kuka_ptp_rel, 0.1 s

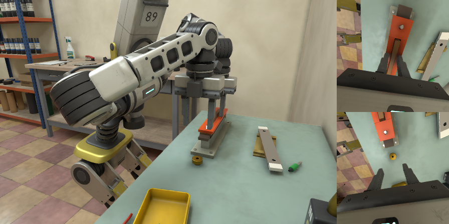R joints 127 58 -95 109 -61 108 -29, 358 -250 977, 0 0 -100, 100 -10 0, 53. L joints 145 -3 -124 86 -28 72 144, 378 -46 937, 0 0 -100, 100 -10 0, 24. Torso joints 225. Base. Camera 466 -777 1197, -32 89 -34, 94 33 -1

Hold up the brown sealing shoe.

L: GRIP(0.1)
